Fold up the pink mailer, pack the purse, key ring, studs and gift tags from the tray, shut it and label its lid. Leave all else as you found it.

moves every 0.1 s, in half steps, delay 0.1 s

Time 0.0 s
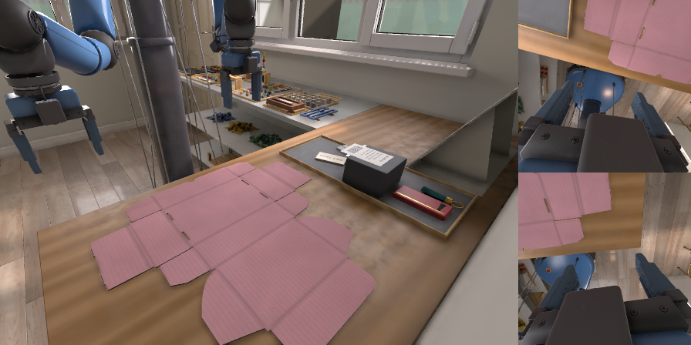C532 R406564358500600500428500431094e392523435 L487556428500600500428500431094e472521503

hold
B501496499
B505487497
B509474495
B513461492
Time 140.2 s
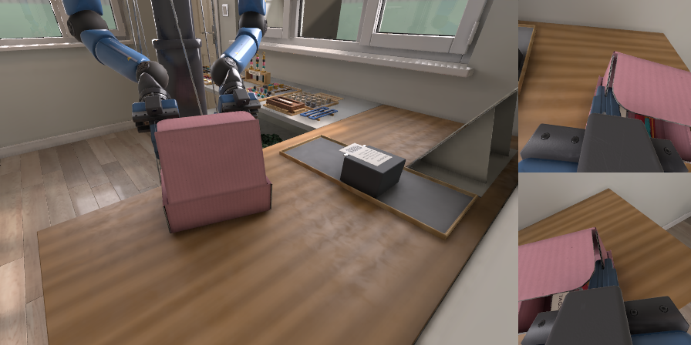C532 R447567368528545415405502470002e373511464 L495567387535545418409497459002e494511506

R493528514475500490500 L497524514475500488500
R493530512475500490500 L497528514473500488500
R491534510473500490500 L497528512471500486500
R493528510477500491500 L496522508475500488500
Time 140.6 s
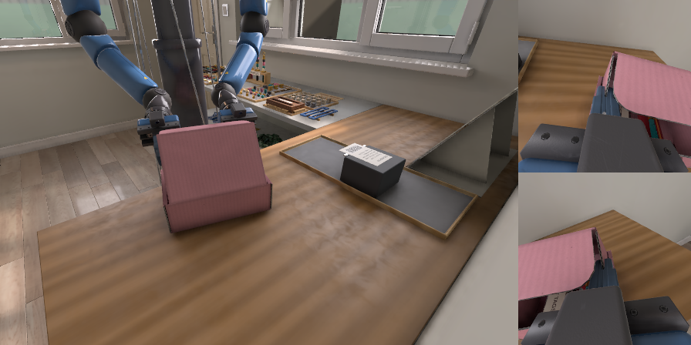C532 R446573372532522408405503468002e375511461 L494573390538522410408497461002e495511502

R498516504490500495500 L498510502488500495500
hold
hold
R500504498504500500520
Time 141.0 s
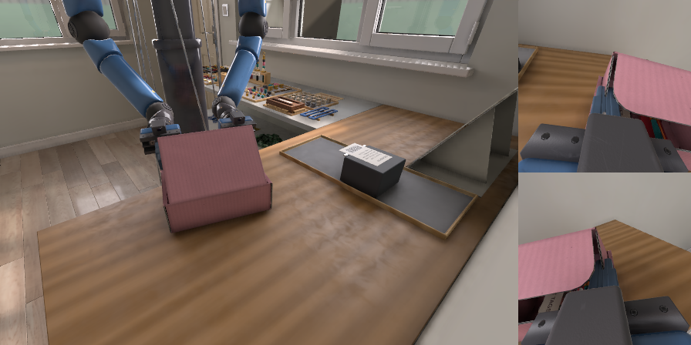C532 R446574372532516407405503468002e377512459 L494575391538516409408496461002e494512499

hold
hold
R498502498502500500500
R496498502 L500498498
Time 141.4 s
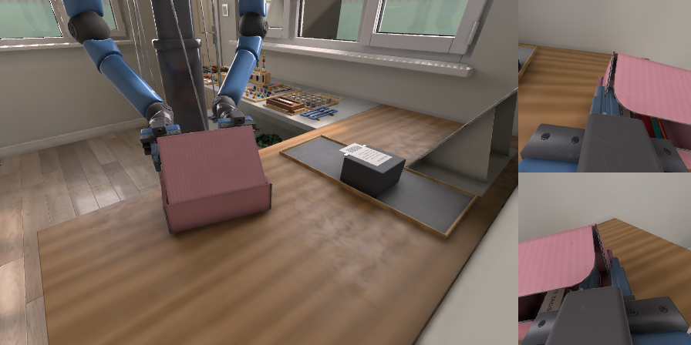C532 R446575372532517407405503468022e377512459 L494575390538517409408496461002e494512500

R480486531
R462472560500502502500
R448456539500508508500
R442440493497516516504
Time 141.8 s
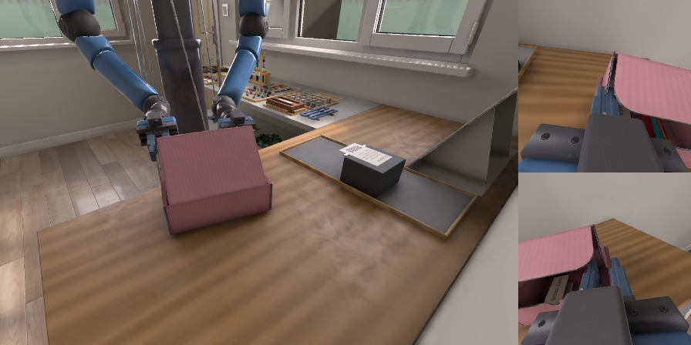C532 R439569380529518406404501470022e365509464 L494575390538517409408497461002e494512499

R445436455497520524500
R448438437500522530508
R446442431506526536500
R446448431512528541504
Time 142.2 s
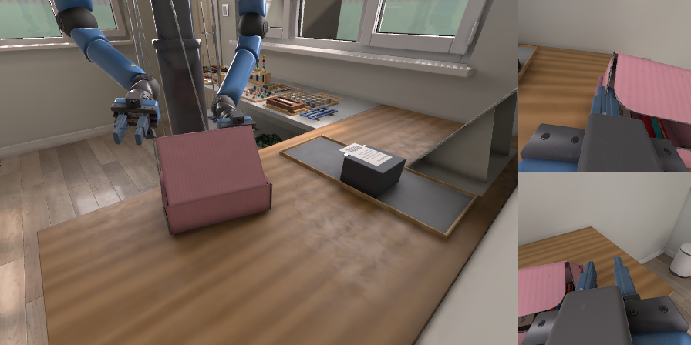C532 R426556368509523403403479486030e365508471 L494575390538518409408497461002e494512499

R452458439519526543500
R459468451527522546504
R466476462533516546500
R476484470539510544504
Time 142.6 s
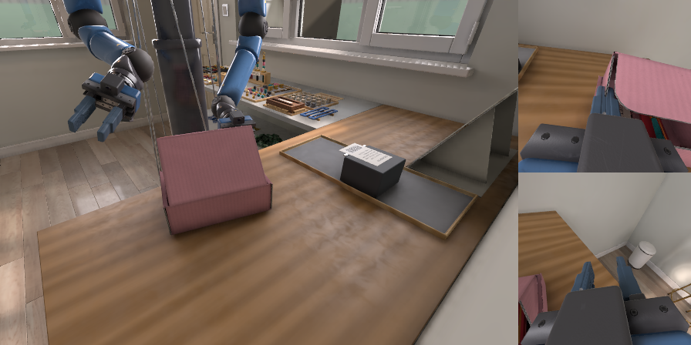C532 R417548357483540410414450494038e373510467 L494575390538518409408497461002e494512499

R487490481544506541500
R496496492546500537504
R506500500548492533500
R516504507550486529503
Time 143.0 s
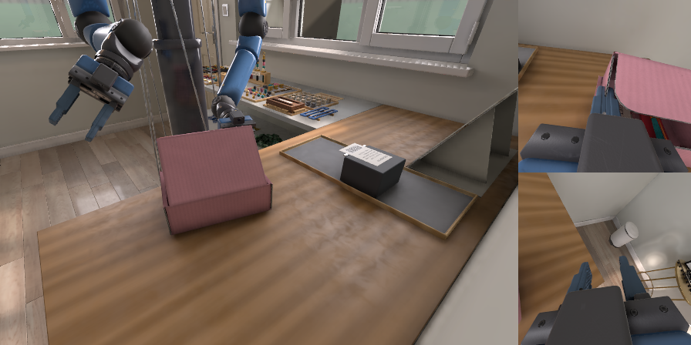C532 R416547355469561428431433473046e382512458 L494575390538518409408497461002e494512499

R523506513551482523500
R531508518551478519503
R539510522549474515500
R544510527549470513503
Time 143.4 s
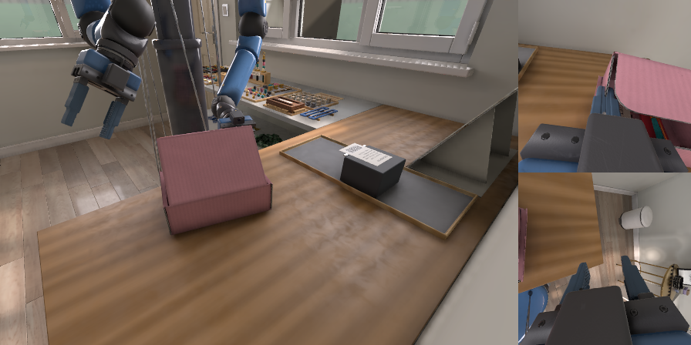C532 R422549358468580450449441438052e390512449 L494575390538518409408497461002e494512499

R548510529546464509500
R554508531544462503503
R558506536542460499500
R562506538540456496503
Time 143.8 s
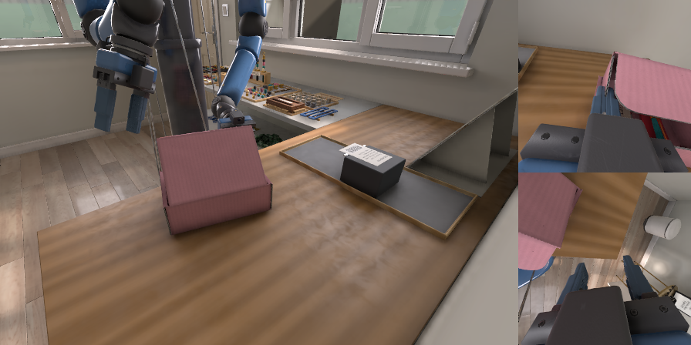C532 R434551366476593471473466410058e397511442 L494575390538517409408497461002e494512499

R564506538536454494500
R566504538533454490500
R569508544531452488500
R573514548529450488504
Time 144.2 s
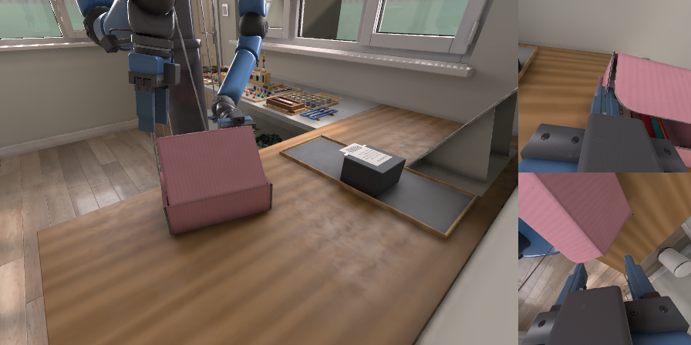C532 R449552375489599490507491401061e402510437 L494575390538517409408497461002e494512499

R569528546523454485500
R560540542519462487500
R534538526510478493500
R511524509504494496500
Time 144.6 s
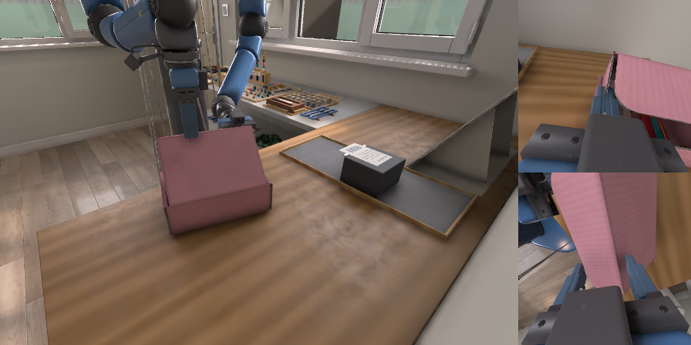C532 R462559383498600503535503406065e405509436 L494575390538517409408497461002e494512499

R500512500
hold
hold
hold
L500498500500500500520
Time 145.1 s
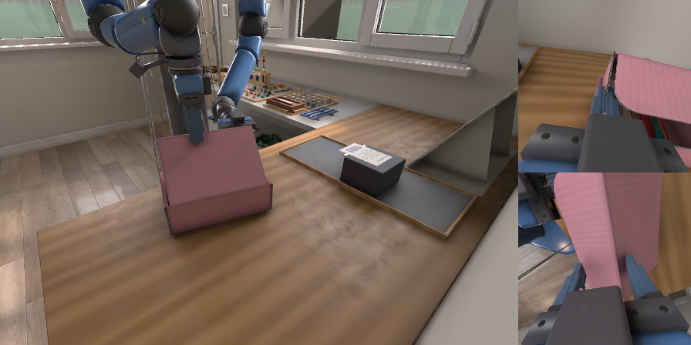C532 R462560383499600503535503406065e405509436 L494575390538517409408497461002e494512499

hold
hold
hold
hold
L500500500
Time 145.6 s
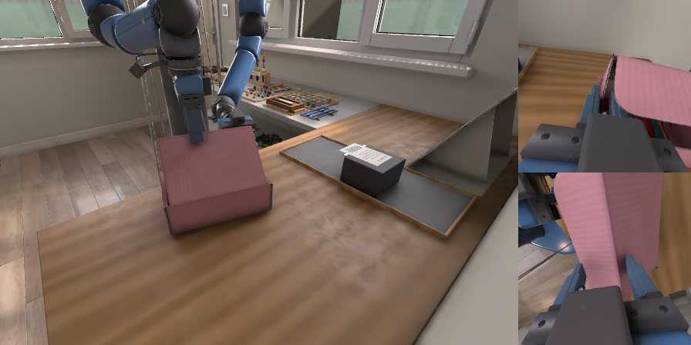C532 R462561383499600503535503406065e405509436 L494574390538517409408497461022e494512499

L495498512
L486494533
L493492556
L516490565
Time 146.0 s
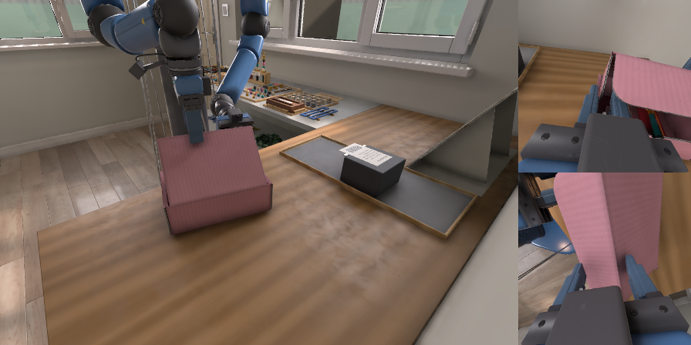C532 R462561383499600503535503406065e405509436 L492573397538517409408497461022e498511504

R498510492488500497484 L529492556
R503528476467500488500 L518496527
R506534472459498483476
R501522482465498486500
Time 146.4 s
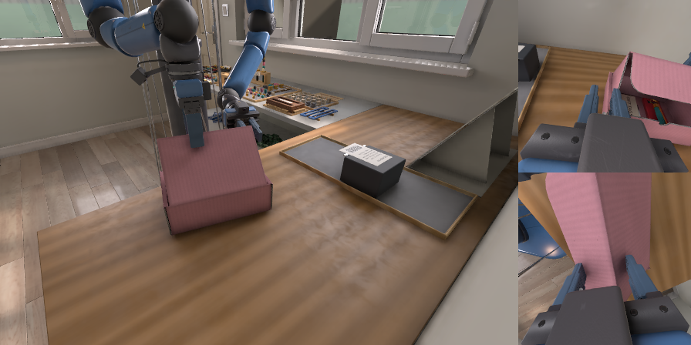C532 R463565380505599488535487407060e402510439 L496572405538517409408497461022e501509511

R498512494475500490480
R498510500477502491500
R500508502482502493500
R500502500490500497500
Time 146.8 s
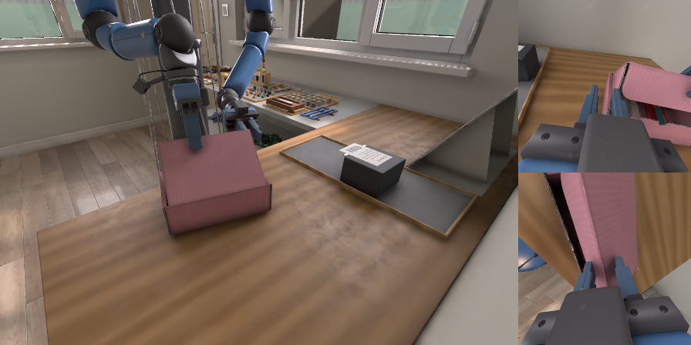C532 R463567379512594468533465412034e393512448 L496572404538517409408497461022e501509510

R500502500496500498497
R498508504494500498500
R496514508492500498497
R495516510494500498500 L500498500
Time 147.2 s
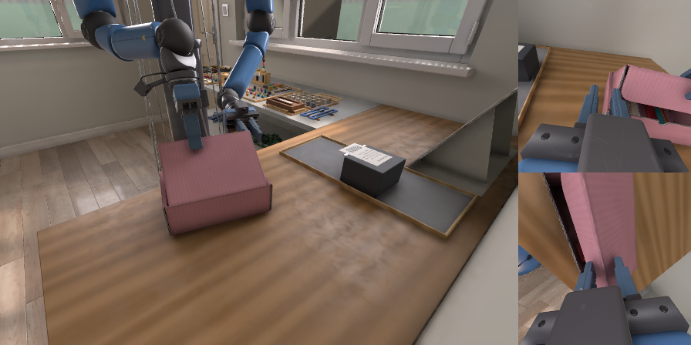C532 R463568379514592463533461414031e392512449 L496572404538517409408497461022e501509510

R495518512492500496496
R493526514488500495500
R493532516488500495500
R493534516488500495500
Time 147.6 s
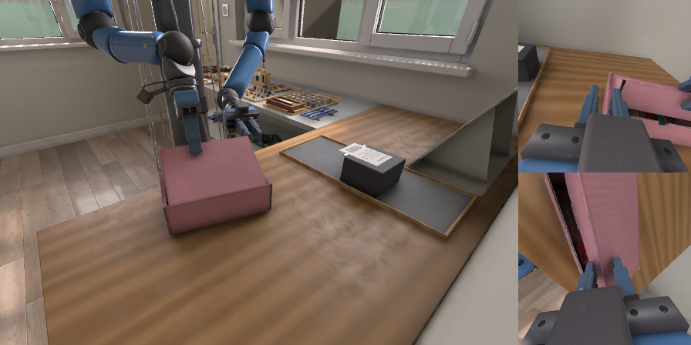C532 R462573382517588456532453418029e387513453 L496572404538517409408497461022e501509511

R493534516504500502512 L510516499508502494500
R491536519537500514500 L534546494529502484500
R493532520549500519516 L555568485545502479503
R497524512531500512500 L562574474549506485500
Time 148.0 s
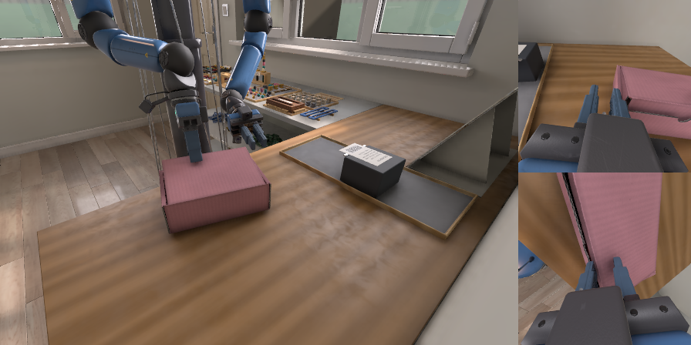C532 R460581386511595472534470411029e391512450 L503581403539530413408514463022e495509511

R498522506514500505519 L563562460542510495500
R498520504506500502500 L560540443528514504500
R498518504504500502500 L556516439515516509500
L551498449506516506500
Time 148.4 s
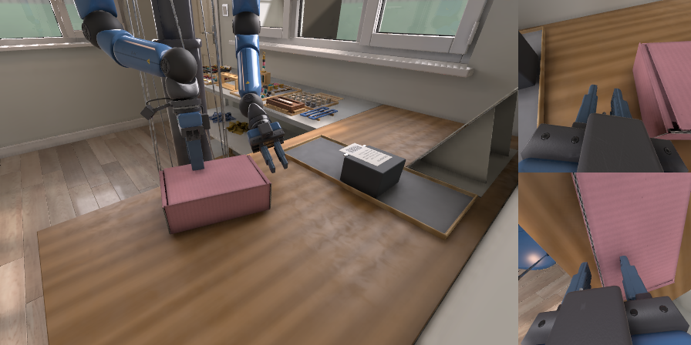C532 R459585387508597479535477409048e393512448 L516590391531550419405520476025e487512501

L547488457500516502500
R500498502 L546486465498518498500
R500488500 L554478471495524488500
R500476500 L559472478491528477500
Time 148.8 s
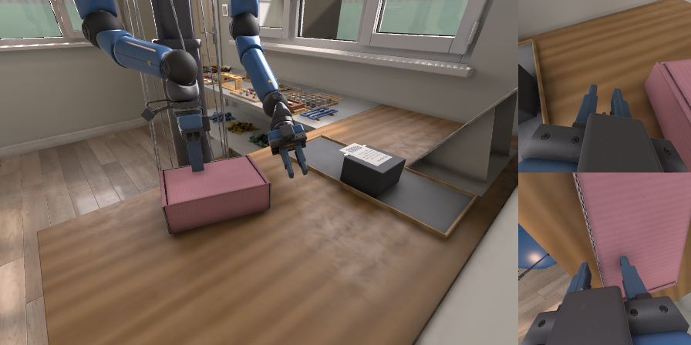C532 R459584388508597479535478409048e393512448 L527587383519548414403523491025e487512492

R500460500 L557476493492532467500
R498448496502500500484 L549484511492534459500
R488458467508500502500 L536492526495532454500
R476480434514500507468 L526500534495530450503
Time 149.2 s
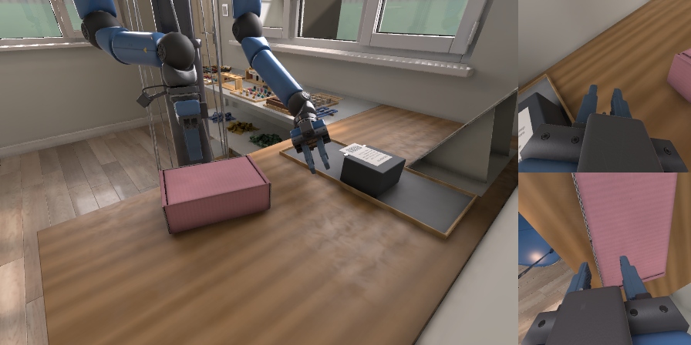C532 R459576386508598481535479409048e392512449 L538583384511539409412546509025e490513487

R469490418518500507500 L520508541497528448500
R467490416518500507463 L515512545497524448500
R467490416518500507500 L511514551497522448500
R471490422518500507500 L511514557495520446500
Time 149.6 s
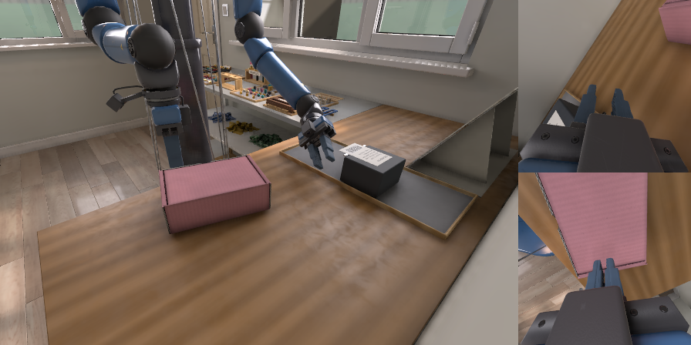C532 R451573366502600496536495407000e402509433 L542585395506533406444579524028e491513486

R481492451 L514512565493516445500
R493496484502500502500 L522506569491510445500
L540496575489500449500
L555484577485492453500
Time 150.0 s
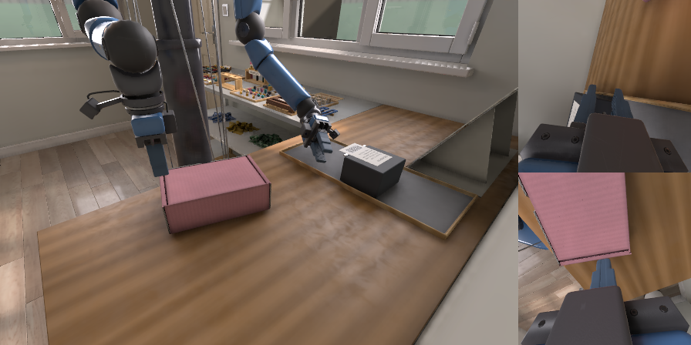C532 R449572360500600500536500407000e405507426 L547586410510523403482596521028e492513487

L564476576484486461500
L564472570486484471500
R500500500 L544480543491488483500
L515494515496496494500
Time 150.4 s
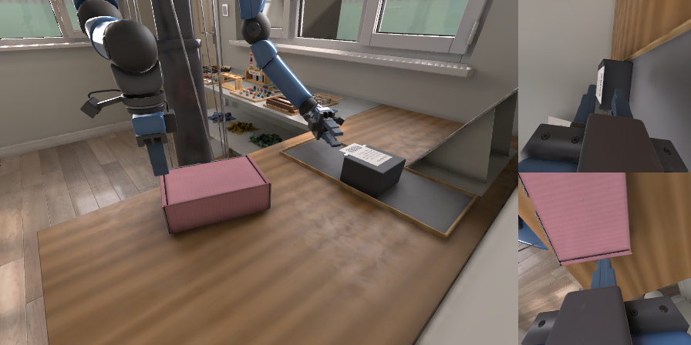C532 R449572360500600500536500407000e405507426 L559582424523510403502599511028e496512487

hold
hold
L507500482
L512502469
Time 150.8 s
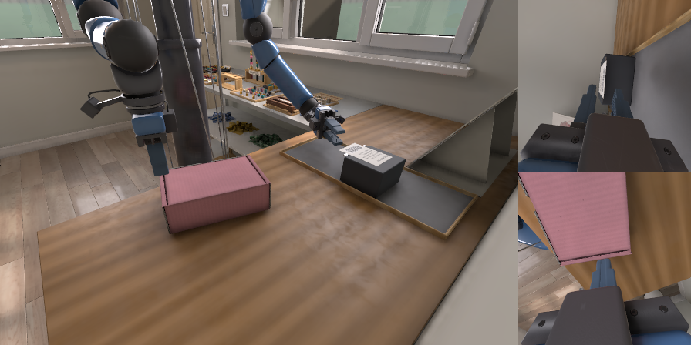C532 R449572360500600500536500407000e405507426 L560581423524509403503599510028e499512486

L514502465
L516502465
L516502465
L516502469
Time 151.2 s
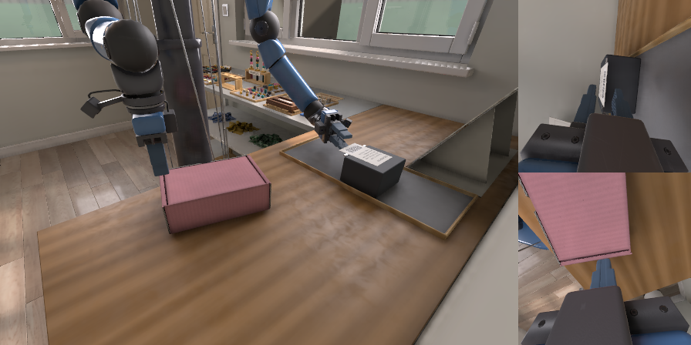C532 R449572360500600500536500407000e405507426 L563582416524509403503599510028e503511485

L509500483
hold
hold
L500500502500500500472
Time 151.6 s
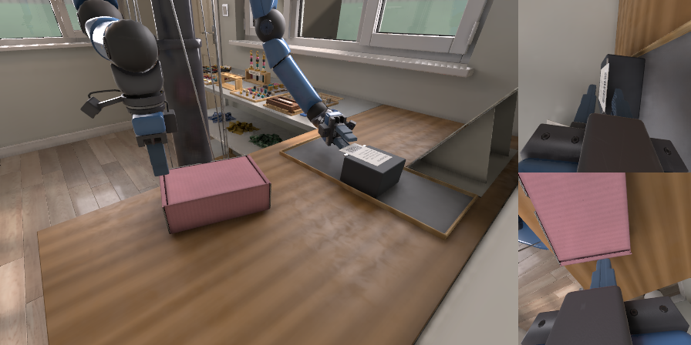C532 R449572360500600500536500407000e405507426 L565582413524509403503599510028e508511482

hold
hold
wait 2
L500498500
hold
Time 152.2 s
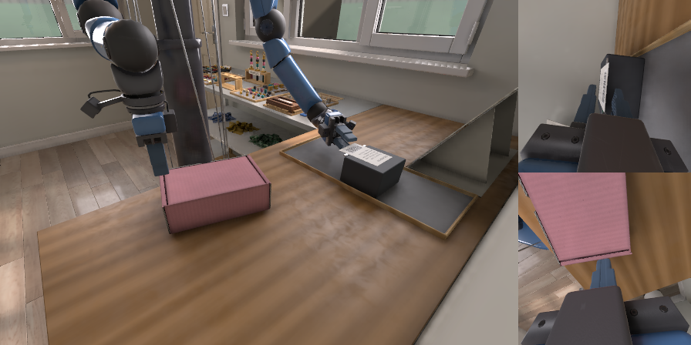C532 R449572360500600500536500407000e405507426 L565582413524509403503599510028e508510482

hold
hold
hold
hold
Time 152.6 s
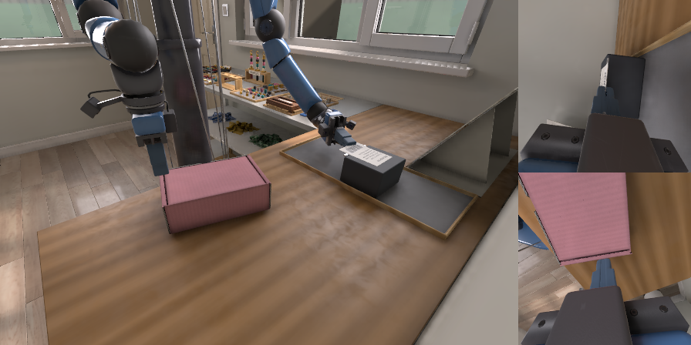C532 R449572360500600500536500407000e405507426 L565582413524509403502600510001e508510482

hold
L496498506
L489496513
L485488519
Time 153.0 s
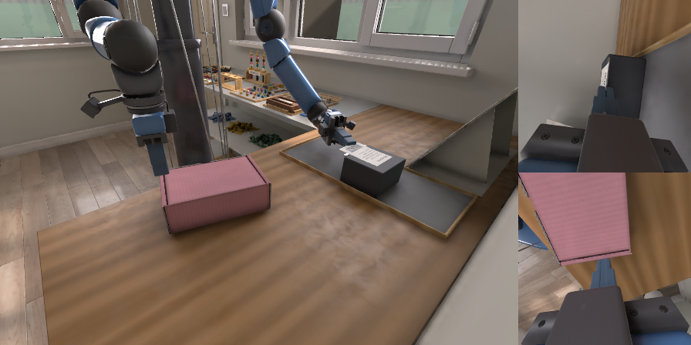C532 R449572360500600500536500407000e405507426 L564582414524509403502600510000e505511483

L483478521
L483464519
L485452517
L491446510
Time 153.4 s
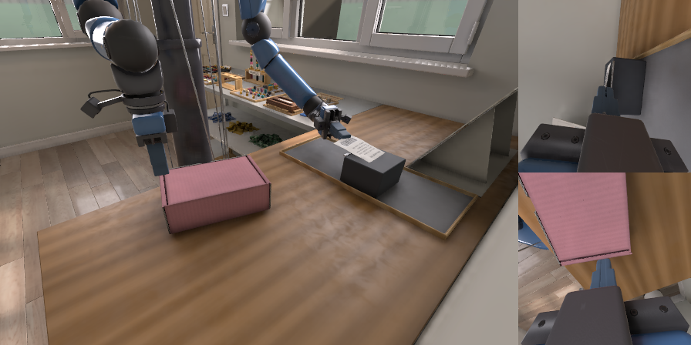C532 R449572360500600500536500407000e405507426 L561576418524510403503599510000e491513487

L498448504
L502468500
L502490500
hold
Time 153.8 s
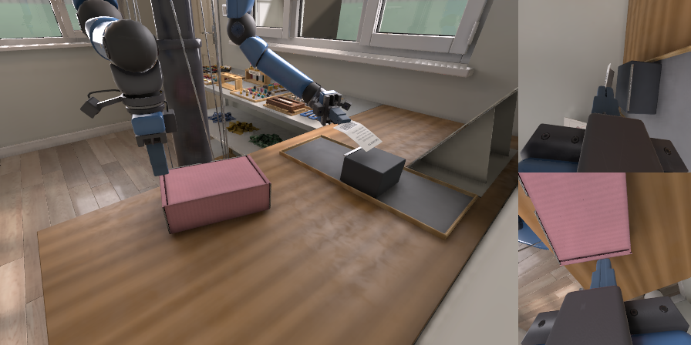C532 R449572360500600500536500407000e405507426 L560567419524510403503599511000e484512489

L500500500
L498496494
L492482461504508496500
L486468427506518492500
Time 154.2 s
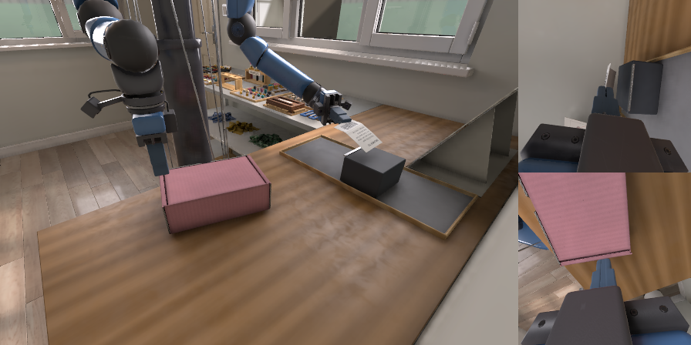C532 R449572360500600500536500407000e405507426 L560567419524509403503599510000e484512489

L477462412508520492500
L465466414512516495500
L453470419512512497500
L443472422512510499500
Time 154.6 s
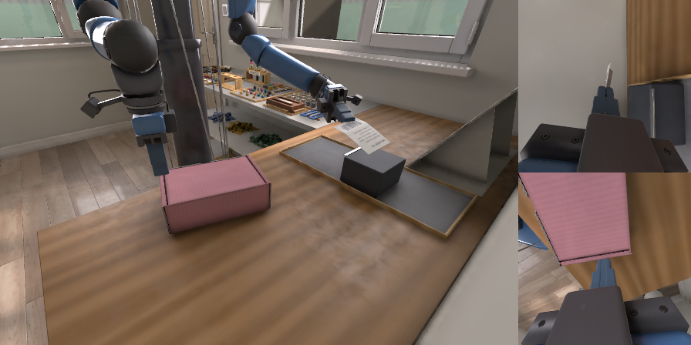C532 R449572360500600500536500407000e405507426 L554559399511517402510598518000e485512490

L432480432512506499500
L424486439512502501500
L415494451512500503500
L410498461510498505500
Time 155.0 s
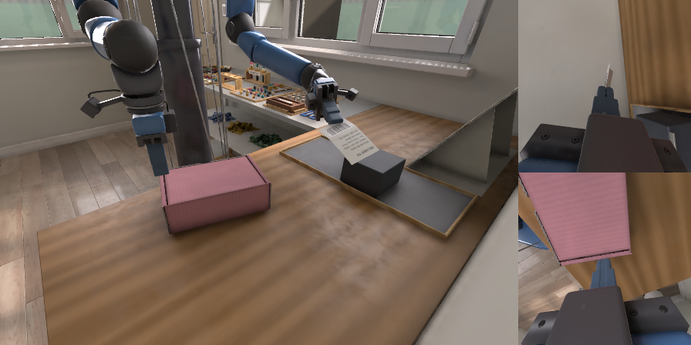C532 R449572360500600500536500407000e405507426 L539555384508526404510596526000e482512496

L407504472508496504500
L405510480506496504500
L402514490
L408514494500498502500
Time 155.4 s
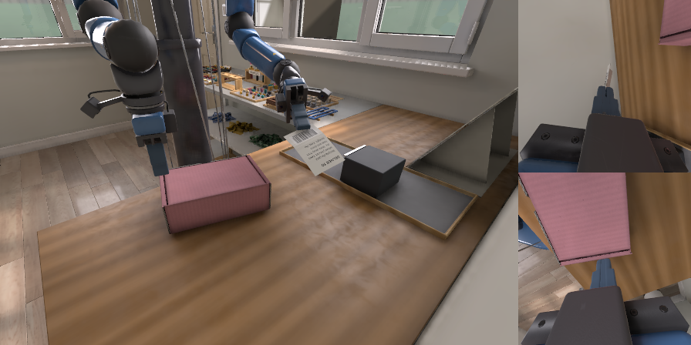C532 R449572360500600500536500407000e405507426 L518557378510531405506595532000e483511504

L432512500498498502500
L460506500
L474504500498502502500
L474504500
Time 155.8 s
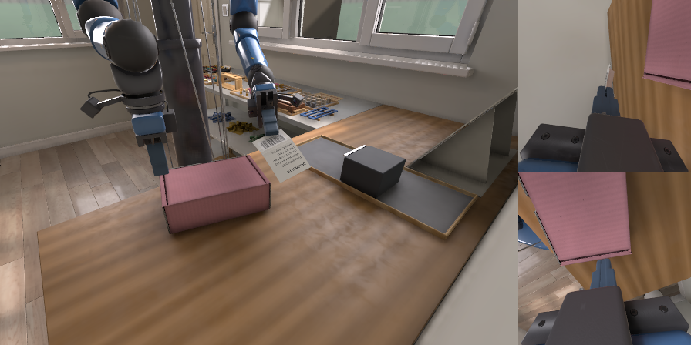C532 R449572360500600500536500407000e405507426 L506559378510530405505595531000e486511506

L474504502498502500500
L474506502
L474506502
L464508502496502502500
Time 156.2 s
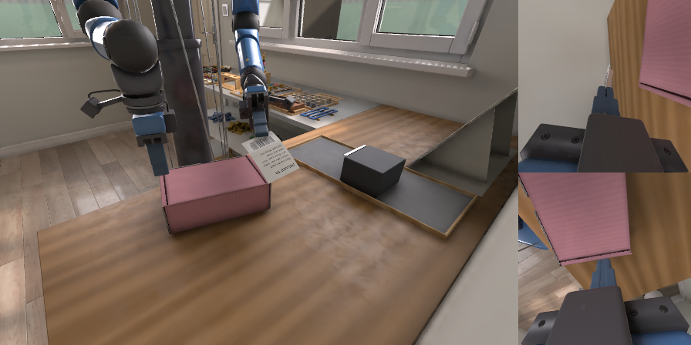C532 R449572360500600500536500407000e405507426 L499560378509529405505595530000e488511507

L443512507492504504500
L427514510488506503500
L415518513486510503500
L407522514484512505500
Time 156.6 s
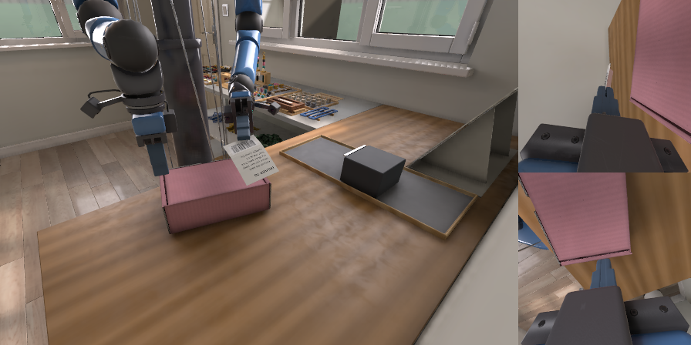C532 R449572360500600500536500407000e405507426 L486563380506523403505597523000e492511506

L403524520484516507500
L406526524484518505500
L441534518490512503500
L480542507
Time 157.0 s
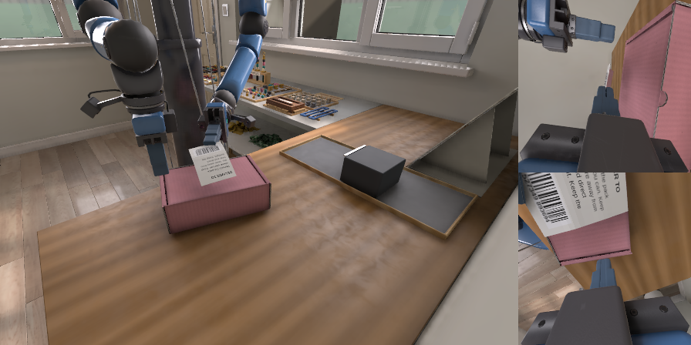C532 R449572360500600500536500407000e405507426 L466569384494511401503599511000e494512498

L498542500
L502538498
L502530498
L502520500
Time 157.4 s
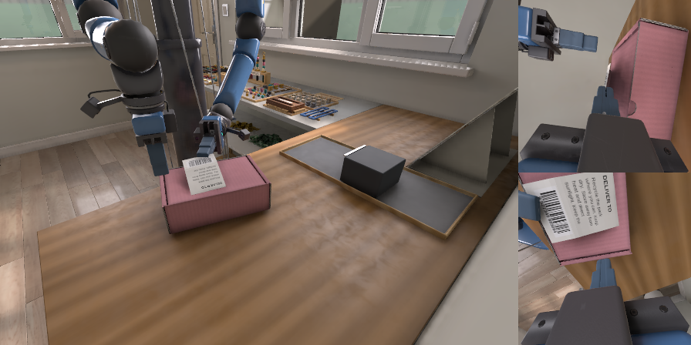C532 R449572360500600500536500407000e405507426 L465578384493510401502599510000e491513491

L500510502
L500502500
hold
hold
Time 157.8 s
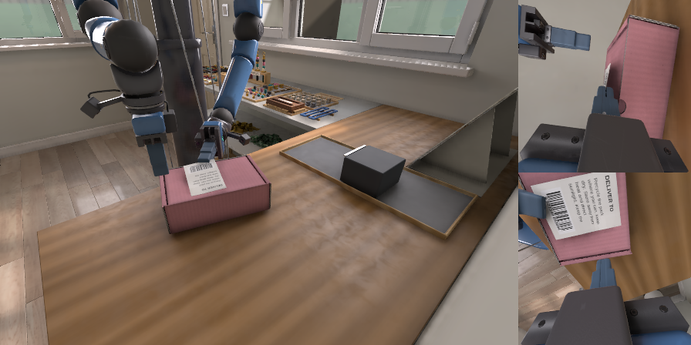C532 R449572360500600500536500407000e405507426 L465580384493511401502599511000e490513490

R536504506
R569508514
R581510517
R579514515
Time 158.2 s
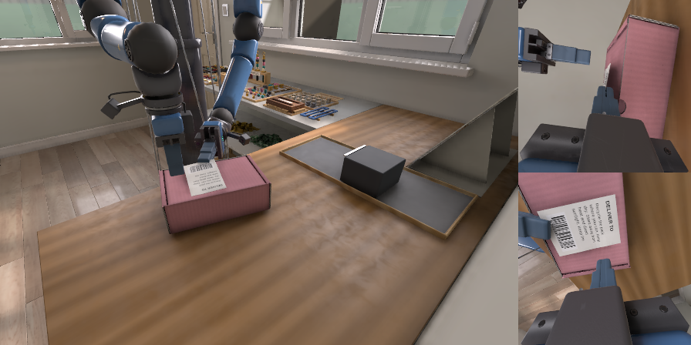C532 R461574362500600500536500407000e411505424 L465580384493511401502599511000e490513490

R563532512
R544548509
R520548505
R504536502
